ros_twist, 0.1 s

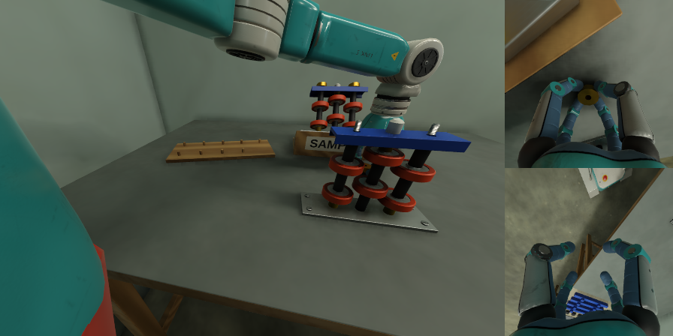R 355 -285 218, 0 0 -100, 94 33 0, 57, tips 0 -35 123, 35 0 123, 0 35 123, -35 0 123. L 590 113 14, 0 1 -100, 74 -67 -1, 25, tips 0 19 124, 20 0 124, 0 -19 124, -18 0 124. Base. Head 44 30. Camera 141 63 215, 62 60 -50, 69 -72 0

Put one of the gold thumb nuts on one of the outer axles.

right_twist: {linear: {x: 0.000, y: 0.000, z: 0.000}, angular: {x: 0.00, y: 0.00, z: 0.00}}
right_gripper: {position: 0.057}
right_thumb: {thumb_x: 0.000, thumb_y: 0.000, thumb_z: 0.000}
right_index: {index_x: 0.000, index_y: 0.000, index_z: 0.000}
right_middle: {middle_x: 0.000, middle_y: 0.000, middle_z: 0.000}
right_ring: {ring_x: 0.000, ring_y: 0.000, ring_z: 0.000}
left_twist: {linear: {x: -0.002, y: 0.009, z: 0.020}, angular: {x: 0.00, y: 0.00, z: 0.00}}
left_gripper: {position: 0.009}
left_thumb: {thumb_x: 0.000, thumb_y: -0.048, thumb_z: -0.020}
left_index: {index_x: -0.079, index_y: 0.000, index_z: -0.038}
left_middle: {middle_x: 0.000, middle_y: 0.070, middle_z: -0.038}
left_ring: {ring_x: 0.076, ring_y: 0.000, ring_z: -0.035}
cmd_vel: {linear: {x: 0.000, y: 0.000}, angular: {z: 0.00}}
head: {pan: 0.00, tilt: 0.00}
